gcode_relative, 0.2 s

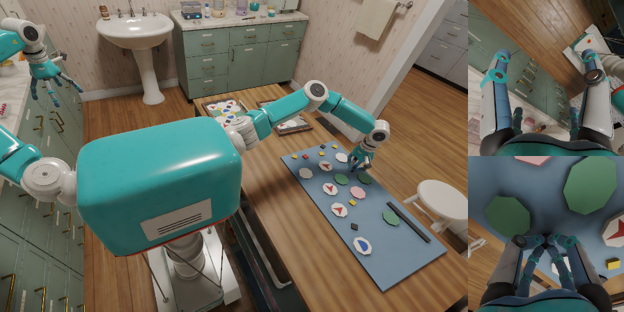R -92 -782 29, 0 1 -100, 100 9 0, 11, tips 0 -13 123, 12 0 123, 0 12 123, -14 0 123. L 498 283 273, 0 0 -100, 0 -100 0, 126, tips 0 73 123, 73 0 123, 0 -73 123, -73 0 123. Base. Camera -433 13 768, 60 -32 -74, -41 -91 6

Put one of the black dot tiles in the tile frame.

T1 G91 G1 X0.0 Y0.0 Z0.0 A0.0 B0.0 C0.0 S0.0
T1 M100 (thumb) 0.0 1.5 -0.6
T1 M100 (index) -1.9 0.0 -1.6
T1 M100 (middle) 0.0 -2.9 -1.1
T1 M100 (ring) 2.9 0.0 -1.6
